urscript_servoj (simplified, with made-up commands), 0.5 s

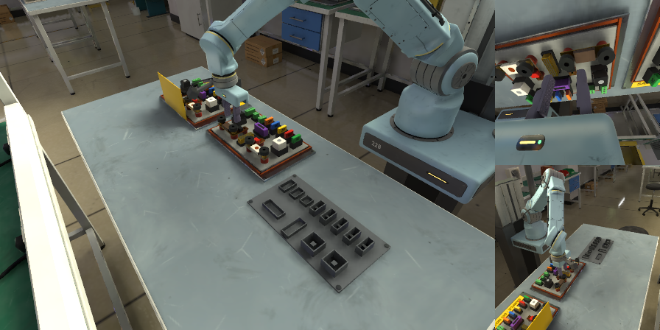R joints 14 46 -36 92 16 62 99, 507 -332 100, 0 0 -100, 4 -100 0, 36. Torso joints 491. Base. Camera 871 320 533, -41 -64 -65, -81 58 -6
servoj([0.2394, 0.8023, -0.6369, 1.6120, 0.2752, 1.0749, 1.7351])
rq_move(126)
set_torso([0.491])
set_base([0.000, 0.000, 0.0000])

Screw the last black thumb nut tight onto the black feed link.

servoj([0.2140, 0.7123, -0.6881, 1.5414, 0.1418, 1.2562, 1.7334])
rq_move(59)
set_base([0.000, 0.000, -0.0003])
